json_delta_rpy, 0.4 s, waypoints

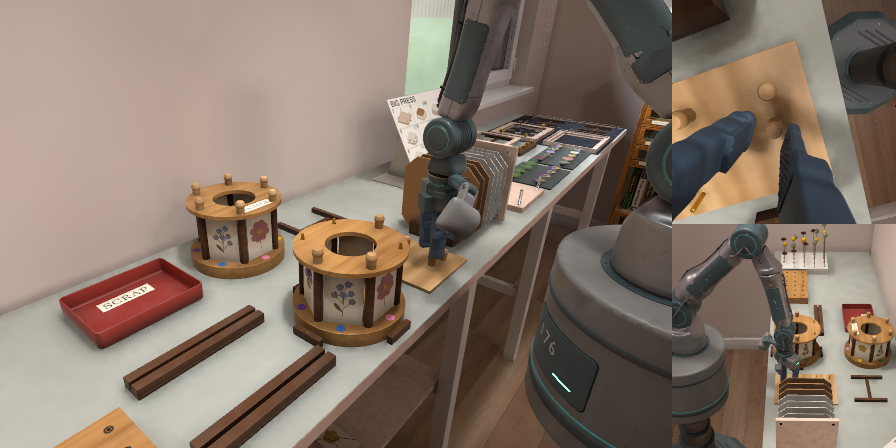R 263 -317 46, 0 0 -100, -20 98 0, 28. Base. Camera 530 488 496, -6 -90 -43, -100 6 2

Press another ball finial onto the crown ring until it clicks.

{"arm": {"position": {"x": -0.1, "y": -1.8, "z": -21.2}, "rotation": {"roll": 0.1, "pitch": 0.0, "yaw": -0.2}}}
